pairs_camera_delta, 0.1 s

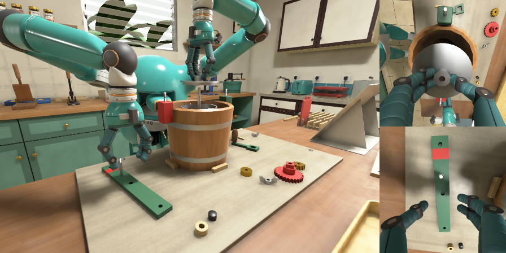R -155 81 448, -2 96 28, 68 -19 70, 56, tips 0 -37 146, 12 36 147, -12 36 147. L 32 -162 562, -3 96 27, 58 24 -78, 22, tips 0 20 145, 12 -19 147, -12 -18 146. Base. Camera 296, 0 -96 -28

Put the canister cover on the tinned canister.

R: position x=+0 y=+0 z=+0 grip=+1 thumb thumb_x=+0 thumb_y=+0 thumb_z=+0 index index_x=+0 index_y=+0 index_z=+1 middle middle_x=+0 middle_y=+0 middle_z=+0 | L: position x=+0 y=+5 z=+1 rotation rx=+0.2 ry=+0.0 rz=+0.0 grip=-15 thumb thumb_x=+0 thumb_y=-15 thumb_z=-6 index index_x=+0 index_y=+12 index_z=-4 middle middle_x=+0 middle_y=+10 middle_z=-3
